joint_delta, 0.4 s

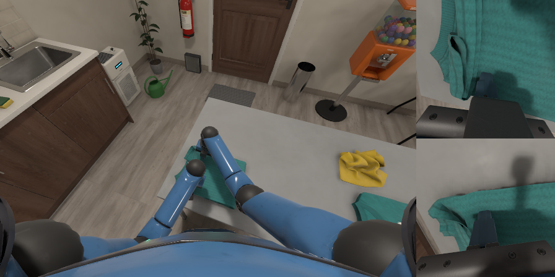R joints -25 24 67 6 -84 -136, 541 24 805, 5 13 -99, -32 -94 -14, 0. L joints -30 -4 102 -8 -100 10, 380 77 805, 5 13 -99, -32 -94 -14, 0. Torso joints 717. Base. Head 0 56. Camera 101 0 1631, 56 0 -83, 0 -100 0

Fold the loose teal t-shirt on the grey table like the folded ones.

R488519466468488513501 L523498499540510483500 B500500500 E499500
